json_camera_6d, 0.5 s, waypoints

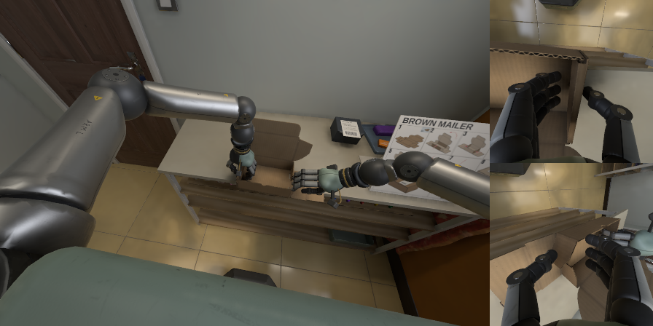R 205 88 649, -68 27 68, -70 -51 -49, 45, tips 0 -32 145, 23 30 146, 0 30 147, -23 30 146. L -13 38 743, -2 59 80, -98 -17 10, 33, tips 0 27 145, 23 -24 146, 0 -24 146, -23 -25 147. Base. Head 10 52. Camera 1443, 0 -61 -79
{"right": {"position": [0.205, 0.088, 0.649], "rotation": [-0.216, 0.816, -0.536, -0.703, -0.511, -0.495], "gripper": 0.045, "thumb": [0.000, -0.032, 0.145], "index": [0.023, 0.030, 0.146], "middle": [0.000, 0.030, 0.147], "ring": [-0.023, 0.030, 0.146]}, "left": {"position": [-0.013, 0.038, 0.743], "rotation": [-0.190, 0.787, -0.587, -0.982, -0.166, 0.096], "gripper": 0.033, "thumb": [0.000, 0.027, 0.145], "index": [0.023, -0.024, 0.146], "middle": [0.000, -0.024, 0.146], "ring": [-0.023, -0.025, 0.147]}, "base": [0.000, 0.000, 0.000], "head": [0.173, 0.909]}

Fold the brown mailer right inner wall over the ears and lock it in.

{"right": {"position": [0.205, 0.088, 0.650], "rotation": [-0.216, 0.816, -0.536, -0.703, -0.511, -0.495], "gripper": 0.044, "thumb": [0.000, -0.032, 0.145], "index": [0.023, 0.030, 0.146], "middle": [0.000, 0.030, 0.147], "ring": [-0.023, 0.030, 0.146]}, "left": {"position": [-0.010, 0.045, 0.757], "rotation": [-0.190, 0.784, -0.590, -0.981, -0.168, 0.093], "gripper": 0.045, "thumb": [0.000, 0.032, 0.145], "index": [0.023, -0.030, 0.146], "middle": [0.000, -0.031, 0.146], "ring": [-0.023, -0.030, 0.147]}, "base": [0.000, 0.000, 0.000], "head": [0.171, 0.911]}
